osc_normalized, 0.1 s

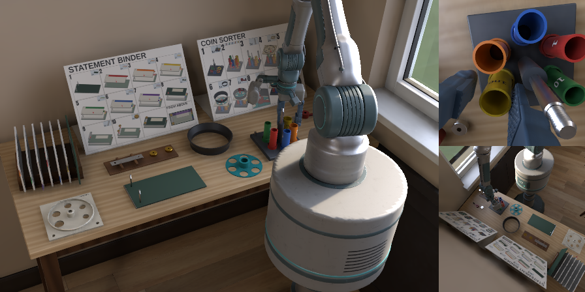R 484 -108 69, 0 0 -100, 37 93 0, 43. Base. Camera -826 689 1076, 74 -32 -59, -37 -93 3

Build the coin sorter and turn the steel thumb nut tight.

[-0.004, -0.014, 0.078, -0.001, -0.004, -0.007, 0.05, 0.000, 0.000, 0.000]
